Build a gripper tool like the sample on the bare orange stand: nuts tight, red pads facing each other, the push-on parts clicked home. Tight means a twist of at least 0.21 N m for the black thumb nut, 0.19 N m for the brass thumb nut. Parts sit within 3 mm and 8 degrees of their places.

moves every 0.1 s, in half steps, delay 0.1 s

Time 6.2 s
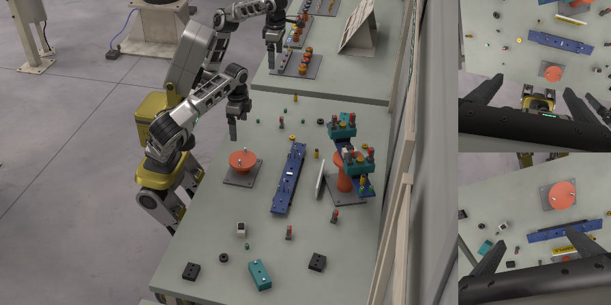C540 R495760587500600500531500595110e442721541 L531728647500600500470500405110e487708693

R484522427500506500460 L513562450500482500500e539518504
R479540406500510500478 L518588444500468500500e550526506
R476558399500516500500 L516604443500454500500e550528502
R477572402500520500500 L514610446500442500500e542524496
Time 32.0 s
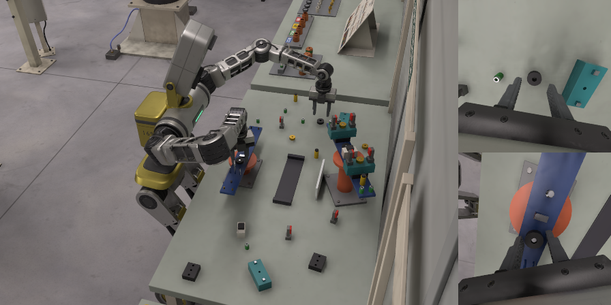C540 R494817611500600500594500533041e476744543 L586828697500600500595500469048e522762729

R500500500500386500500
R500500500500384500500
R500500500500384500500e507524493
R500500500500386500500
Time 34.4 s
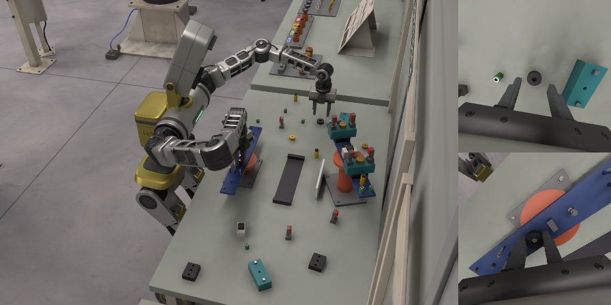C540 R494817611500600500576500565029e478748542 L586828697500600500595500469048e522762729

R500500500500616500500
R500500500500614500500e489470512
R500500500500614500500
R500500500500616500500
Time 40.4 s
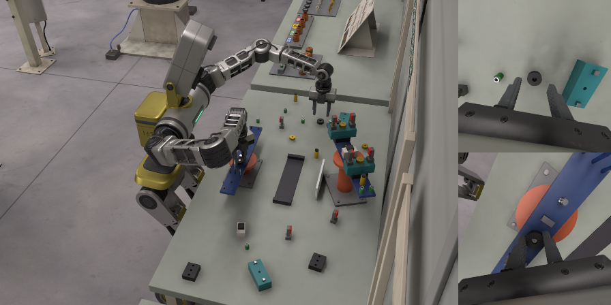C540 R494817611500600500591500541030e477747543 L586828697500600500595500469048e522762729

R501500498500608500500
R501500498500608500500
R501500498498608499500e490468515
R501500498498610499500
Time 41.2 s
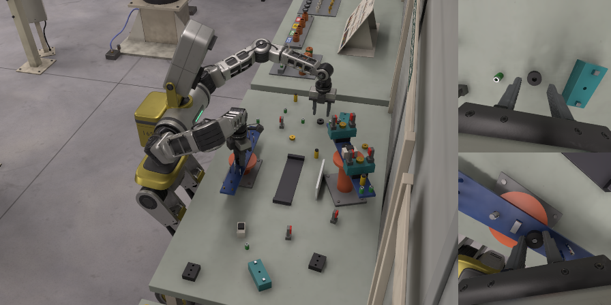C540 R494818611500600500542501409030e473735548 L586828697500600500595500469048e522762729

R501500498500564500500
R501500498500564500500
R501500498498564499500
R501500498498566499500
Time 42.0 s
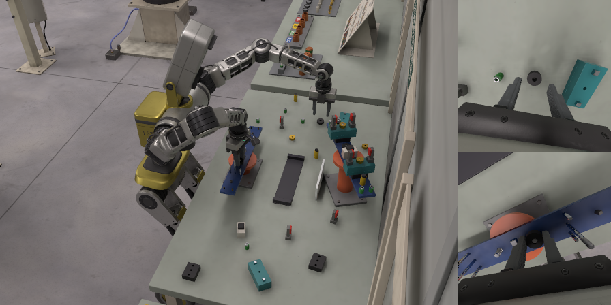C540 R494818611500600500447500415029e468725555 L586828697500600500595500469048e522762729

R501498498500564500500
R500500500500498500500
hold
hold
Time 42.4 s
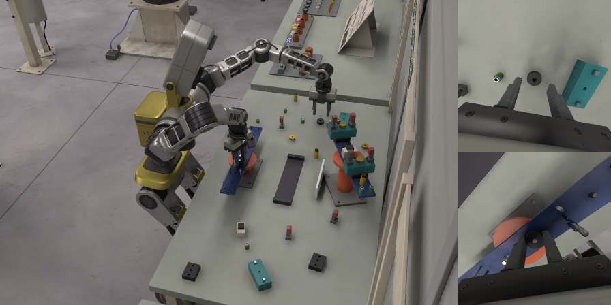C540 R494818611500600501433500426030e467723557 L586828697500600500595500469048e522762729

hold
hold
R500500500500510500500
R500500500500516500500
R500500500500516500500
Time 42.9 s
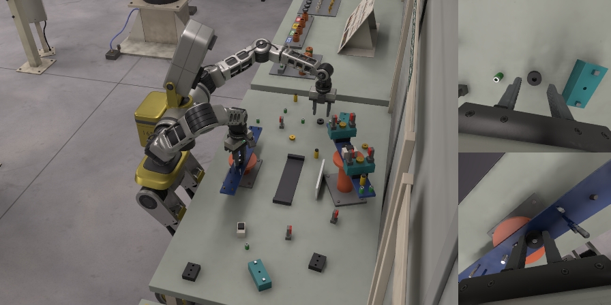C540 R494818611500600500432500427029e467723556 L586828697500600500595500469048e522762729

hold
hold
R500500500500506500512 L498518499
R500498500 L500536497
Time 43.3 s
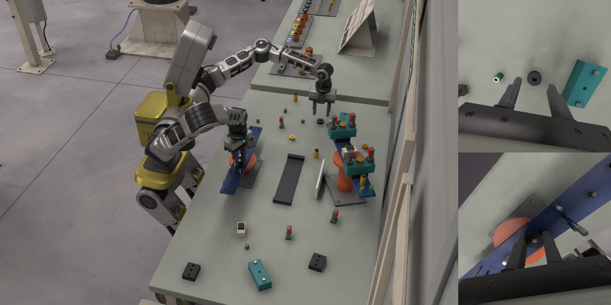C540 R494818611500600500429500430029e467723557 L586828697500600500595500469048e522762729

R500482500 L500546497
R500458500 L501542498
R500428500 L500530500
R502410497 L500516500
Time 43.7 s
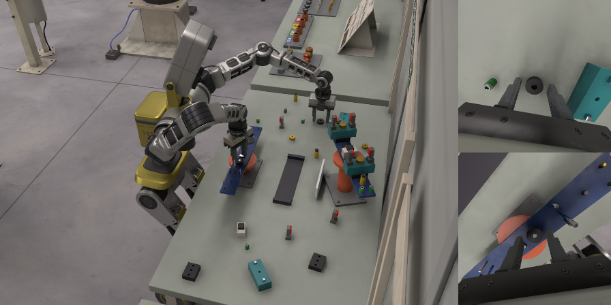C540 R494811611500600500427500431041e465722556 L586838697500600500595500470048e523765728

R513424475500498500500 L500506500
R528452447498498499531 L500502500500500500460
R545486417497496498500 L498502499500500500460
R554512396495492497500 L498500499500500500460
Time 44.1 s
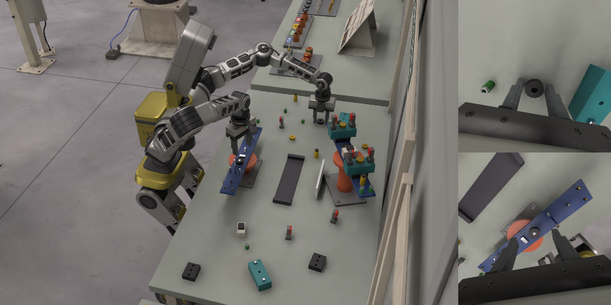C540 R498797603501600500428501430072e457721549 L586839697500600500595500469030e523766728

R558526389493490495500e489534453 L500500500
R559532390491490491500 L503496500
R558536391491490491500e499550450 L501482498
R558540391491488491500e503562448 L500462490500496500500
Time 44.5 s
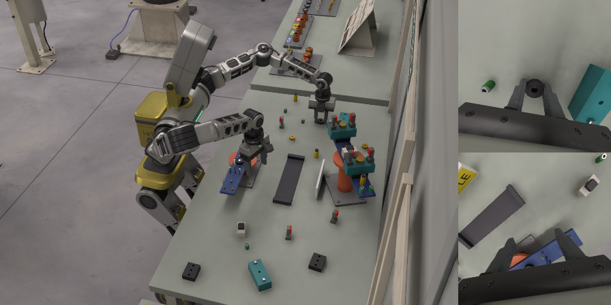C540 R511802579506600496434500425072e454729538 L586838697500600500595500470030e523766728

R559542390491488491500e502566452 L489436467500486500500
R561540391491490491500e502558462 L474422444500472500500
R560540393493490490500e502558467 L455428426500452500500
R560540393493488490500e503554472 L442442419499436502500
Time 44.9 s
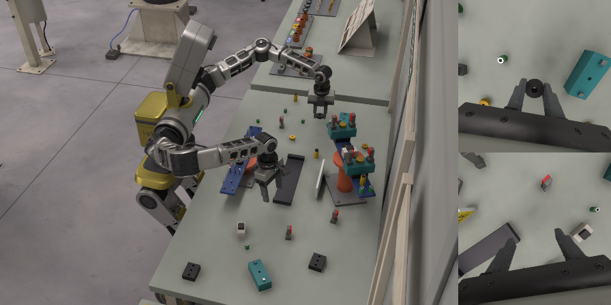C540 R524811555512599491440500420072e455742527 L582824688501600500599499485030e522760727

R560540393494488491500 L433456418500430503500
R561538394493488490500 L426466418500426503500
R562536392493488490500 L423472418500426500500e492460480
R562534392493490490500 L421476421500426500500e491456474
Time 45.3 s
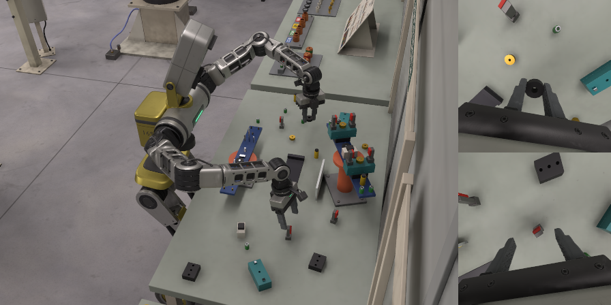C540 R537820531519598488447500415072e456753523 L567815669500600500592500538030e521752725

R561530394494490491500 L417480423499424502500e494458471
R559526404496490492500 L414484424499424502500e494460467
R544518428496494492500 L412488427499426502500e494460461
R530510455 L408490432500426500500e490458456
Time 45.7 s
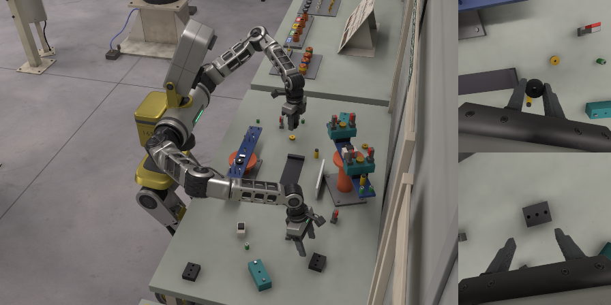C540 R550827508525596487453500412072e465762525 L545811650500600500551500586030e519740716

R517502480 L406492435500426500500e485454452
R506502495 L404494439499426502500e481452447
L400496443499426502500
L396498450499426502500
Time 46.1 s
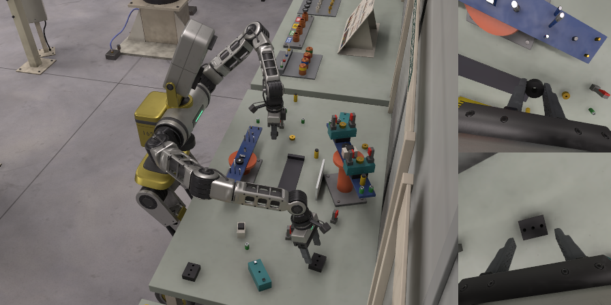C540 R552827505526596486453500412072e467764526 L527809638500600500505500600030e516732707

L394500459499432502500
L398502467500442500500
L421502480500462500500
L448502490499482502500
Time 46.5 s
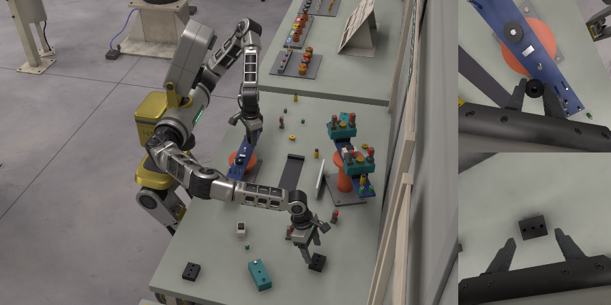C540 R552827505526595486453500412072e467764526 L504810630501600501459500591030e508721694

L475500497
hold
hold
hold
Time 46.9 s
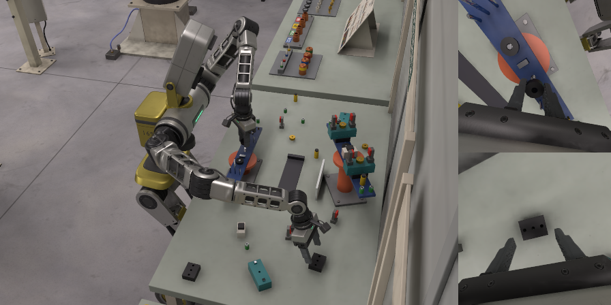C540 R552827505526595486453500412072e467764526 L499810630500600500455500589030e505719692

hold
L501510498
L501520498
L501522498
L500520500
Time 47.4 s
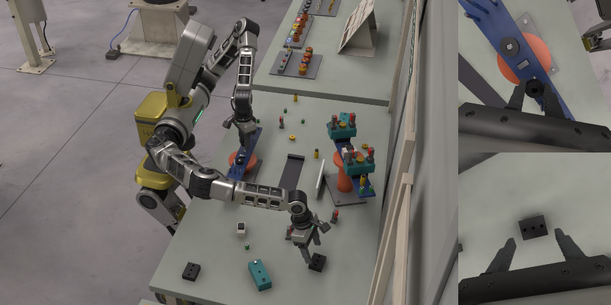C540 R552827505526595486453500412072e467764526 L500812629500600500455500589030e506719691

L498514499
L500510500
hold
hold
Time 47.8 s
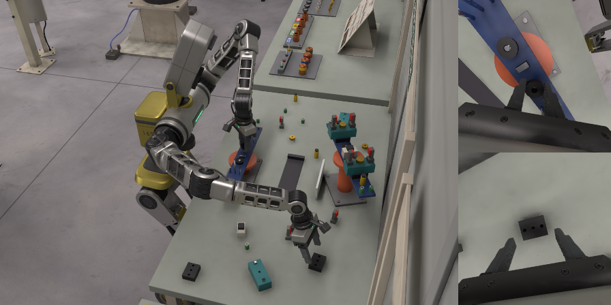C540 R552827505526595486453500412072e467764526 L500815629500600500455500589030e507720689

hold
L500506500
L500512500501508498500
L499510502501548498500
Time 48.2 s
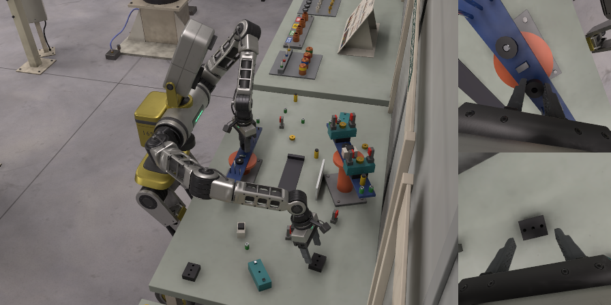C540 R552827505526595486453500412072e467764526 L500816629500600500456500590030e507720688

L499502502500590500500
L499500502500608500500e534532517
L499500502500610500500
L500500503500610500500
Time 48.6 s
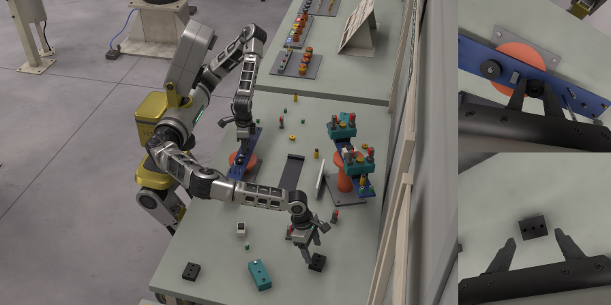C540 R552827505526595486453500412072e467764526 L500817629501600500521500598030e512725690

L500500503500612500500
L500500503500612500500e526534511
L500500503500610500500
L500500503500610500500
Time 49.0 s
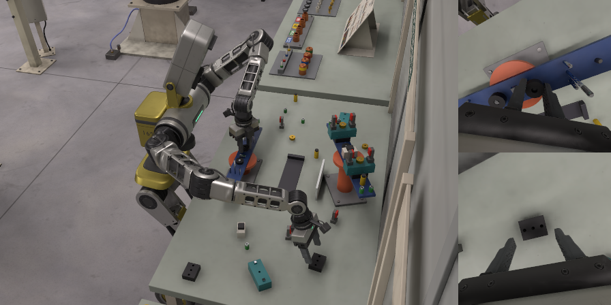C540 R552827505526595486453500412072e467764526 L500817629501600499587500549030e519733693

L500500503500612500500
L500500503500612500500e515528503
L500500503500610500500
L502500501501610498500
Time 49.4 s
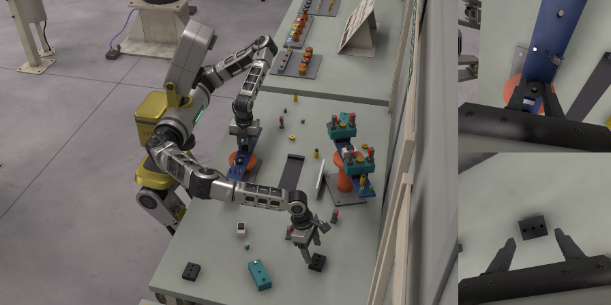C540 R552827505526595486453500412072e467764526 L500817629500600499594500467030e524740694

L500500500500612500500
L500500500500612500500e512526501
L500500500500612500500
L500500500500610500500
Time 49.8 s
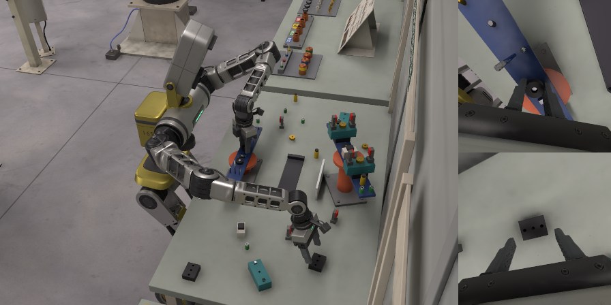C540 R552827505526595486453500412072e467764526 L500817629500600500537500407030e527747695

L499500502500610500500e510524500
L499500502500612500500
L499500502500612500500e507520500
L499500502500612500500
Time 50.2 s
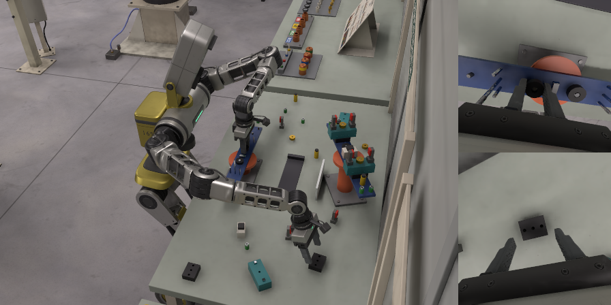C540 R552827505526595486453500412072e467764526 L500817629500600500455500411030e529753695

L499500502500612500500
L499500502500610500500e506518499
L499500502500594500512
L499500502500516500500
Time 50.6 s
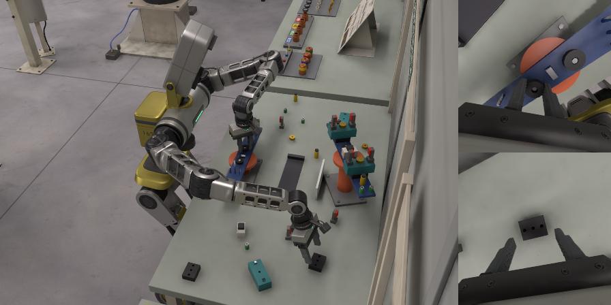C540 R552827505526595486453500412072e467764526 L500817629500600500404500473030e531757694

L500500500500430500500e496484502
L500500500500390500500
L500500500500382500500
L500500500500382500500e492474501
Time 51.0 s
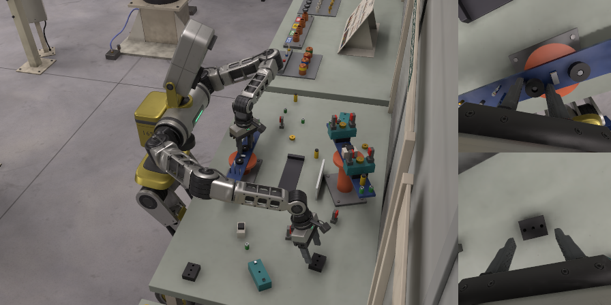C540 R552827505526595486453500412072e467764526 L500817629500600500428500430042e530755694

L500500500500384500500
L500498500500384500500
L500498500500382500500e489472502
L500500500500382500500
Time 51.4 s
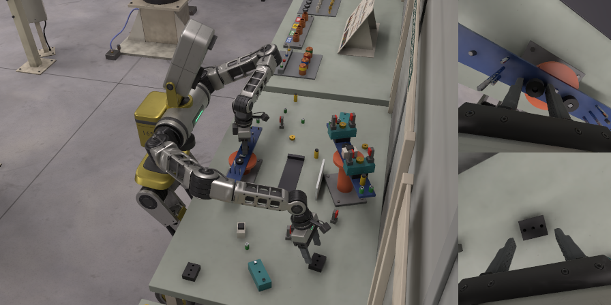C540 R552827505526595486453500412072e467764526 L500817629500600500510500400042e529750694

L498500499500384500500
L498500499499384502500e486470500
L500500500500384500500
L502498501500384500500
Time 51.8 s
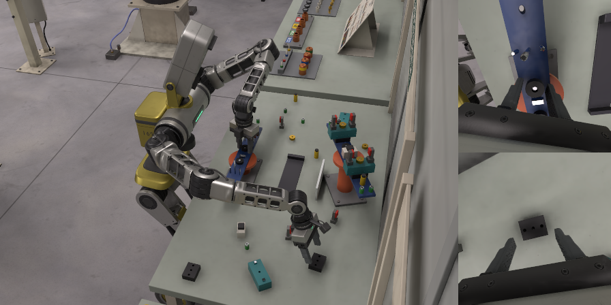C540 R552827505526595486453500412072e467764526 L500817629500600500584500445042e526744694

L502498501500382500500e482468497
L500500500500382500500
L498500499500384500500
L500500500500384500500e474464491
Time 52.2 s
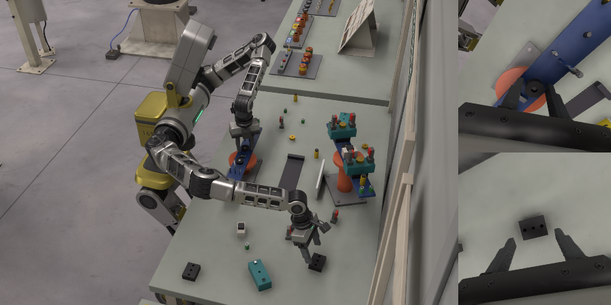C540 R552827505526595486453500412072e467764526 L500817629500600500595500531042e522737693

L502500501500384500500
L500500500500384500500
L500500500502384501500
L500498500502382501500e462458485
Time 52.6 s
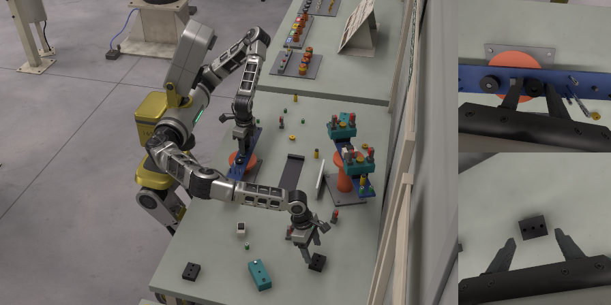C540 R552827505526595486453500412072e467764526 L500817629500600500535500594042e516729692

L500498500500382500500
L500500500500384500500
L499500502500392500500
L500500500500434500500
